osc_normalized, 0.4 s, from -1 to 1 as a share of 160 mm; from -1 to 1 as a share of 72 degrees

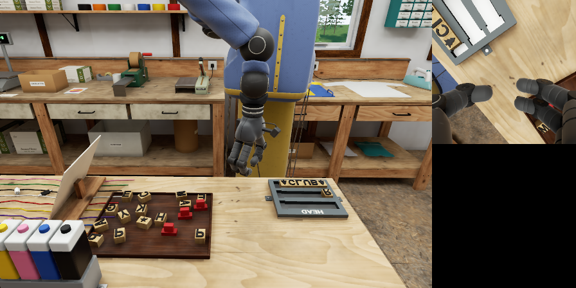R 653 12 123, 0 0 -100, 92 -39 0, 32, tips 0 -28 159, 15 27 160, -15 27 160. Base. Camera 1360 93 554, -87 -23 -44, -25 97 0

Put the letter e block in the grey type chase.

[0.180, -0.661, 0.012, -0.002, -0.002, -0.220, 0.57, 0.000, 0.000, 0.000, 0.000, 0.000, 0.000, 0.000, 0.000, 0.000, 0.000, 0.000, 0.000]
